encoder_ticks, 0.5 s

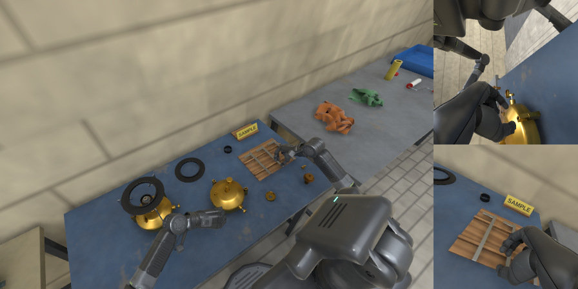R joints 4 42 12 112 47 -78 17, 431 -384 82, 3 20 -98, 99 -11 1, 22, tips 15 28 125, 24 65 126, 6 66 126, -10 40 66, -22 39 60. L joints 47 48 -62 113 106 -53 -112, 363 41 97, 43 -57 -71, 76 65 -6, 15, tips 15 -26 125, 15 -68 125, 7 -43 74, -10 -40 66, -22 -39 60. Torso joints 360. Base. Camera 39 205 939, 59 -33 -74, -54 -84 -5
2088,2522,2188,3325,2584,1156,2246,22,15,28,125,24,65,126,6,66,126,-10,40,66,-22,39,60,2580,2594,1337,3331,3259,1446,778,15,15,-26,125,15,-68,125,7,-43,74,-10,-40,66,-22,-39,60,360,0,0,2048

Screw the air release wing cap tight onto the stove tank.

1943,2535,2367,3327,2575,1155,2131,22,15,28,125,24,65,126,6,65,126,-10,40,67,-21,40,60,2580,2594,1337,3331,3258,1446,778,15,15,-26,125,15,-67,125,7,-43,74,-10,-40,65,-21,-39,60,360,0,0,2048
